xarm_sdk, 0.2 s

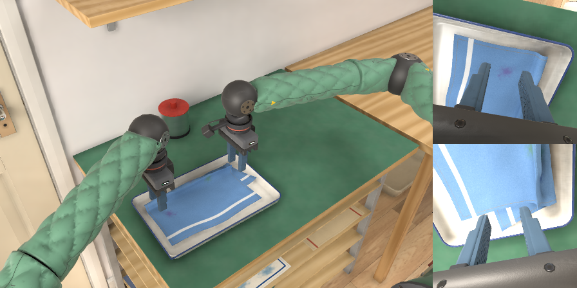R 689 5 87, 1 0 -100, 100 -1 1, 36. L 691 249 88, 1 1 -100, 100 -1 1, 36. Base. Camera 41 523 838, 63 -44 -64, -58 -82 -1
right.set_servo_cartesian([688.9, 5.2, 87.5, 179.6, -0.3, 89.7])
right.set_gripper_position(276)
left.set_servo_cartesian([691.1, 249.0, 87.8, 179.7, -0.3, 89.3])
left.set_gripper_position(274)
base.move(0.0, 0.0, 0.0)

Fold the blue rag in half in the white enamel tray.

right.set_servo_cartesian([638.8, 7.8, 93.3, 180.0, -0.2, 89.6])
left.set_servo_cartesian([641.9, 255.1, 94.3, 180.0, -0.3, 89.2])
base.move(0.2, 0.0, 0.0)
